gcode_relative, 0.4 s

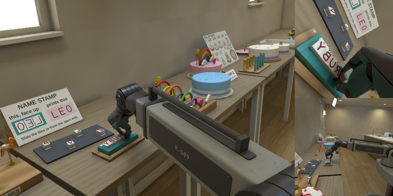R 668 -167 902, 5 -40 -92, 99 12 0, 3, tips 15 32 121, 15 67 123, 7 32 70, -7 29 65, -17 31 57. Base. Camera -41 364 1358, 69 -64 -34, -70 -71 -6

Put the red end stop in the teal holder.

G91 G1 X0.0 Y0.0 Z0.0 A0.0 B0.0 C0.0 S7.8
M100 (thumb) 0.0 -4.8 0.1
M100 (index) -0.1 3.9 0.2
M100 (ring) 0.1 0.0 -1.4
